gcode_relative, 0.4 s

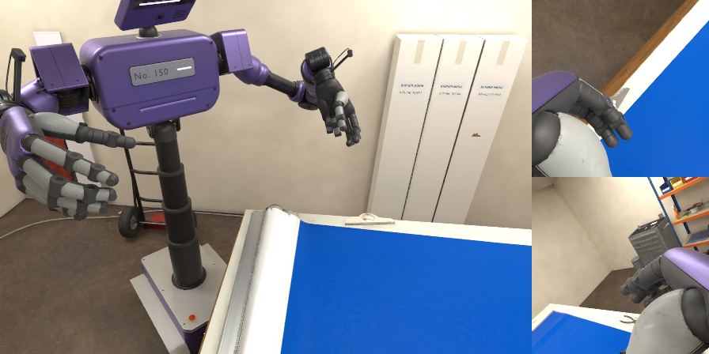R 795 -379 1518, 45 81 -38, 89 -46 5, 168, tips 26 -19 216, 37 182 218, 7 183 219, -22 184 213, -49 181 180. L 669 492 1295, 73 -53 -44, -1 -65 76, 71, tips 26 -29 218, 42 -125 220, 11 -128 219, -17 -70 116, -37 -68 104. Camera 1471 -507 1840, -69 51 -51, 60 80 -1

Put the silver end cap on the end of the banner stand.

T1 G91 G1 X0.1 Y0.0 Z0.0
T2 G91 G1 X3.1 Y25.1 Z-88.9 A-5.6 B7.9 C5.5 S52.1
T2 M100 (thumb) 0.2 -10.3 -0.9
T2 M100 (index) -1.0 4.6 -1.0
T2 M100 (middle) 0.0 6.7 -1.0
T2 M100 (ring) 0.1 0.1 -1.6
T2 M100 (little) -0.6 -0.1 -2.0
